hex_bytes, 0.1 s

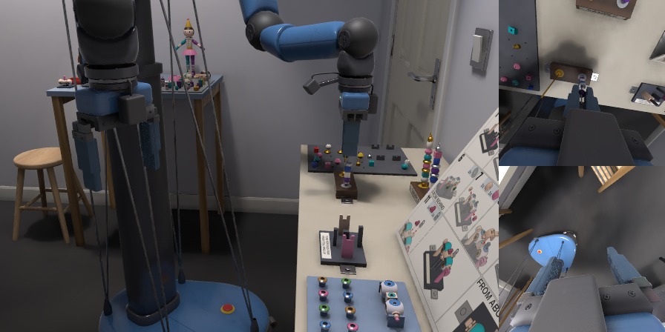R -186 235 604, 0 100 0, -61 0 -80, 94. L 208 297 878, 0 100 0, -12 0 -99, 13. Base. Camera 403, 0 36 93, 100 1 0

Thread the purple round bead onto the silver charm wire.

8008008008008008000008017FE8438097F9800BDB800800800
